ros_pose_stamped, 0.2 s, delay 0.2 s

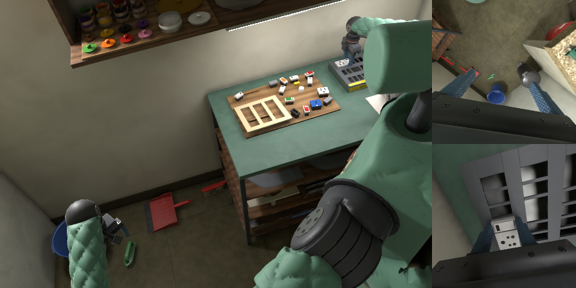R 573 -994 880, 0 0 -100, -82 57 0, 45. L 649 499 1094, 0 0 -100, 0 100 0, 110. Base. Camera 16 539 2076, 49 -43 -76, -76 -64 -12
right_pose: {position: {x: 0.5726, y: -0.9940, z: 0.8803}, orientation: {x: -0.465, y: 0.885, z: 0.000, w: 0.002}}
right_gripper: {position: 0.0447}
left_pose: {position: {x: 0.6486, y: 0.4987, z: 1.0942}, orientation: {x: -0.001, y: -1.000, z: 0.000, w: 0.001}}
left_gripper: {position: 0.1100}
base: {forward: 0.0000, left: 0.0000, turn_left: 0.000}

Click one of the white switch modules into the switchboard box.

right_pose: {position: {x: 0.5726, y: -0.9934, z: 0.8817}, orientation: {x: -0.466, y: 0.885, z: -0.003, w: 0.003}}
right_gripper: {position: 0.0577}
left_pose: {position: {x: 0.6489, y: 0.4985, z: 1.0941}, orientation: {x: 0.000, y: -1.000, z: -0.001, w: 0.001}}
base: {forward: 0.0000, left: 0.0001, turn_left: 0.000}
